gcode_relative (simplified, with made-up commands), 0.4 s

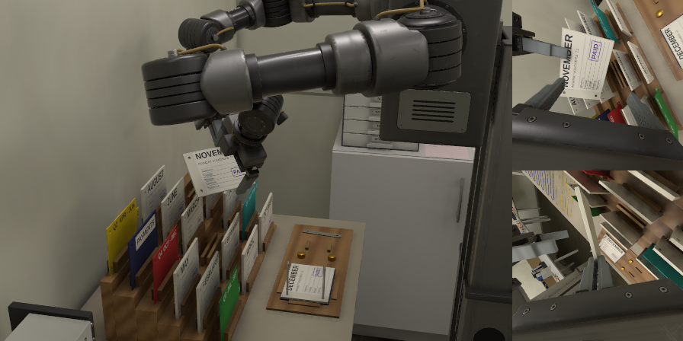R 488 -67 306, -45 50 -74, 54 -51 -67, 5. L 442 39 307, 42 -48 -77, -53 56 -64, 110. Base. Camera 101 1290 830, 21 -90 -38, -98 -22 0

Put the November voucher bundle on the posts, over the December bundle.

T1 G91 G1 X-10.5 Y15.3 Z-3.4 A1.3 B4.1 C-4.4 S0.0
T2 G91 G1 X21.9 Y-13.6 Z-12.7 A-1.0 B-1.9 C-2.3 S110.0
